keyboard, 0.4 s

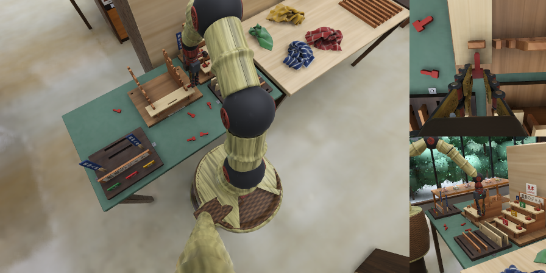R -66 828 665, -1 100 0, -57 0 82, 21. Base. Camera 911, 0 93 36, 100 0 0

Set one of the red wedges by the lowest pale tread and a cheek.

> a4 f3 s2 x12
